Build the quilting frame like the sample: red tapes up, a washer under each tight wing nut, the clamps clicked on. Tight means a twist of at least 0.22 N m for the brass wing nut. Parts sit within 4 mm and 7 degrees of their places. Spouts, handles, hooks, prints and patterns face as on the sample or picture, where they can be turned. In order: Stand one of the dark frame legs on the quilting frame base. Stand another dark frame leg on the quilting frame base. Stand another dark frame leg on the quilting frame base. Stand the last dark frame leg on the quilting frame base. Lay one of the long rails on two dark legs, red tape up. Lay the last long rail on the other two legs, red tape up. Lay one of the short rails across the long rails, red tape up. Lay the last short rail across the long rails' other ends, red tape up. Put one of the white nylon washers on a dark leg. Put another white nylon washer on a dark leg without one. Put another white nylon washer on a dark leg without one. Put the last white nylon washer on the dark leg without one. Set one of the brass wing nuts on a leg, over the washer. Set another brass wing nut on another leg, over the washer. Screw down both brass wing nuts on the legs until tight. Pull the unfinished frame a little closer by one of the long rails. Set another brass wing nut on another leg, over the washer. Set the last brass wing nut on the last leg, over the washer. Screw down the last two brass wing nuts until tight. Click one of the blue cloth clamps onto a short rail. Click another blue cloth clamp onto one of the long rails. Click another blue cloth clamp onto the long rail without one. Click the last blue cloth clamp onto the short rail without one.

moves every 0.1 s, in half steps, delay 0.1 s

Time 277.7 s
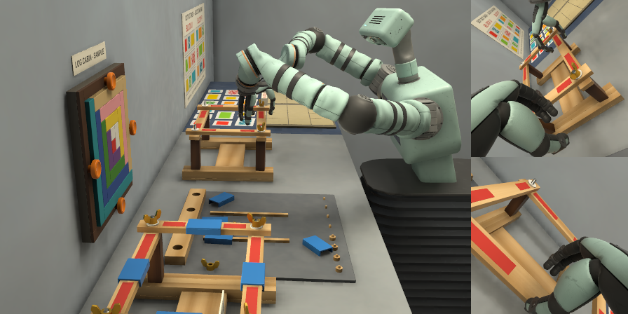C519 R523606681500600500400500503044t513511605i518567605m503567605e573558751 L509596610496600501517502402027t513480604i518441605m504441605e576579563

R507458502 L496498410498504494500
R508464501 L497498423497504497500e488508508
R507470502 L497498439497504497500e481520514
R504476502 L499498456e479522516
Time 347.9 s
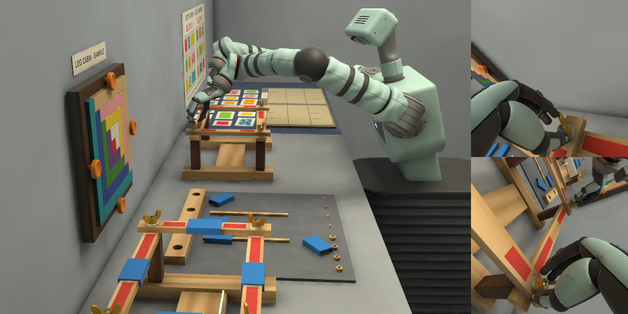C519 R476609721469595503467492406022t512522604i518556605m504557605e559584772 L472605647475597501578519560021t513477604i518444605m503444605e553558606

R495494494471596488500 L496520495481598482500t496500500
R495496494474596488500m500498500 L496520495483598483500t497500500
R493496495475596487500t501500500 L495522494482598492500
R492496497478598487500m500497500 L496524495481600503500t499499500
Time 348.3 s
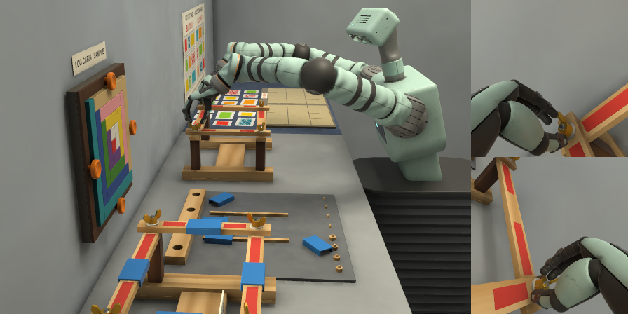C519 R476608720481598502412483456022t512522605i518556605m504558606e563574774 L472605646483599501598517489023t510479605i516443606m503444605e555565591

R493498498482598492500m499497499 L497524497481598509500t500498500i501500500
R493498498483598496500m499497499 L497524497479596510500
R496498501483598504500m499497499 L496524498476596513500t500497499
R497498503482600513500m500497499 L497522500472598514500t500497499i502500501
